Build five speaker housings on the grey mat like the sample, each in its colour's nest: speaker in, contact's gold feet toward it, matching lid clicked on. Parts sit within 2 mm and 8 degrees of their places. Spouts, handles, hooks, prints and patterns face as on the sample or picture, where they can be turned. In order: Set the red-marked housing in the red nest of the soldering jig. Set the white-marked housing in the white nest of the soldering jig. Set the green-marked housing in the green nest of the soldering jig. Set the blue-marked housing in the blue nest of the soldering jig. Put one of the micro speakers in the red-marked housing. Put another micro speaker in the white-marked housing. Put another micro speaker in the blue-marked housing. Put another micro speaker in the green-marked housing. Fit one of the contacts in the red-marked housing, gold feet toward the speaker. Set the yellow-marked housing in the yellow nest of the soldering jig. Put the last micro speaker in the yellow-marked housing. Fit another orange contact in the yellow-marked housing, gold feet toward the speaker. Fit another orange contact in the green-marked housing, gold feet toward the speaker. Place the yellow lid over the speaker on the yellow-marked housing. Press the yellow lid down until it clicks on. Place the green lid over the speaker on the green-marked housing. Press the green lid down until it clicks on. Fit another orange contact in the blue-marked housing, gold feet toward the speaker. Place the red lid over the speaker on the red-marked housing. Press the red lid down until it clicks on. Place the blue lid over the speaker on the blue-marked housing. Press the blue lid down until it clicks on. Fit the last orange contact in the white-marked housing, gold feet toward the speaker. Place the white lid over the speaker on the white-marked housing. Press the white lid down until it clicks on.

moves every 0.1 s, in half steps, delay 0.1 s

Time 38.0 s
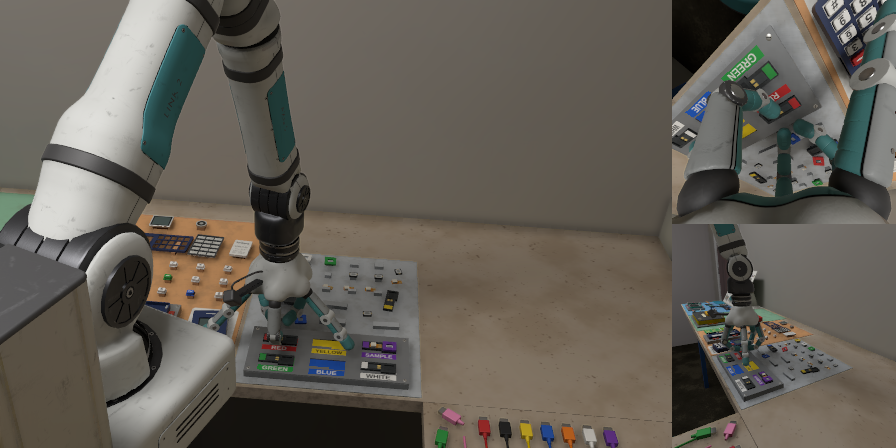C532 R485701486500600499506501600024t500480633i612464630m512516633r489516633l388464630e469545446

R506498590502498501500
R507498585500498500500
R506498565500498500500
R502498544
R501498520
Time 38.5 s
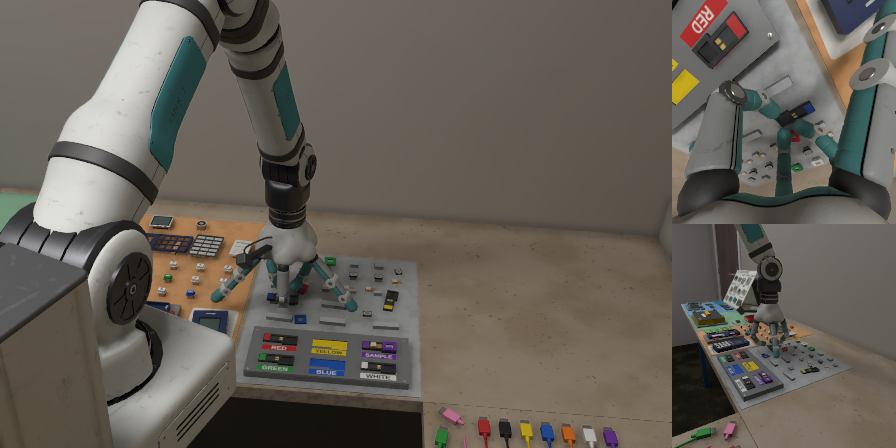C532 R487701508500600499504501600024t500480633i612464630m512516633r489516633l388464630e468553455

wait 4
R501498498
hold
hold
hold
R492506505500504500500
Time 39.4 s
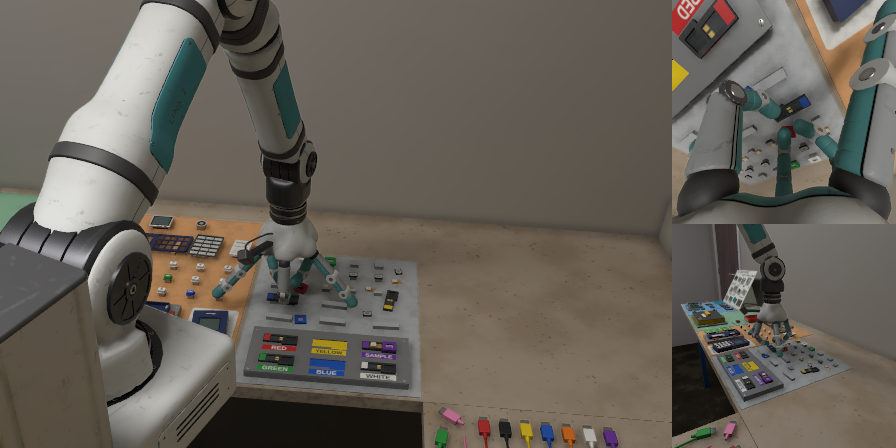C532 R487701510500600500504500600024t500480633i612464630m512516633r489516633l388464630e468554456

R485514512500508500500
R489516510
R496514502
R501512498
R502510497
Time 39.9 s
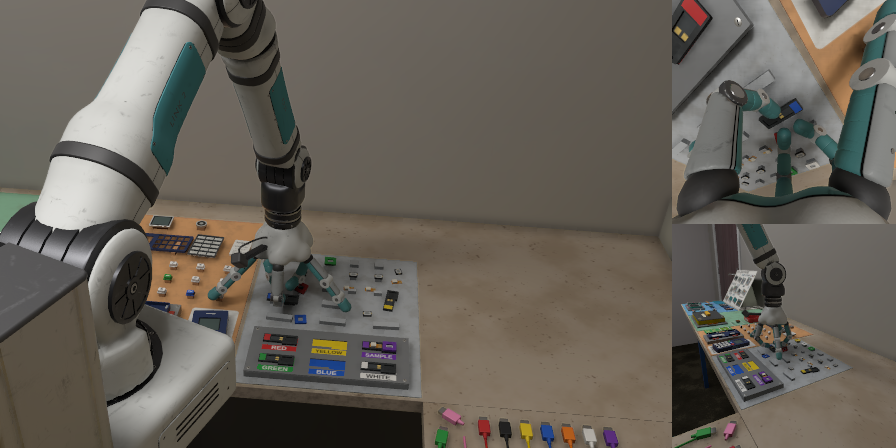C532 R485705512500600499508501600024t500480633i612464630m512516633r489516633l388464630e467557458

hold
hold
hold
Rt500504500i501500499m498497500r502497500
Rt500505500m497496500r503496500
Rt500505500m497496500r503496500
